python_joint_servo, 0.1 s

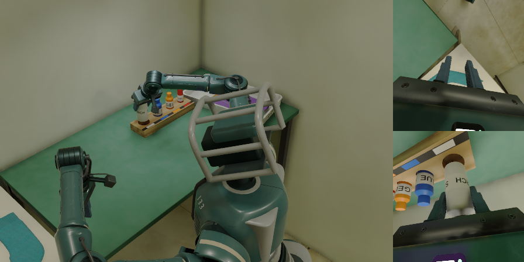R joints 125 69 -121 87 74 -72 55, 547 -527 111, 46 -34 -82, 60 80 0, 46. L joints 125 39 -97 99 -61 100 -110, 417 162 200, 0 -1 -100, -15 99 -1, 30. Torso joints 245. Base. Camera -104 835 1073, 24 -77 -59, -96 -29 -1
right.servo_j([2.189, 1.213, -2.120, 1.524, 1.284, -1.251, 0.967])
right.gripper.move(0.046)
left.servo_j([2.180, 0.688, -1.695, 1.731, -1.064, 1.748, -1.928])
left.gripper.move(0.030)
torso.move(0.245)
base.move(0.000, 0.000, 0.000)

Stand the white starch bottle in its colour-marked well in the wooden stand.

right.servo_j([2.189, 1.218, -2.120, 1.533, 1.280, -1.252, 0.971])
right.gripper.move(0.043)
left.servo_j([2.180, 0.689, -1.695, 1.732, -1.064, 1.748, -1.928])
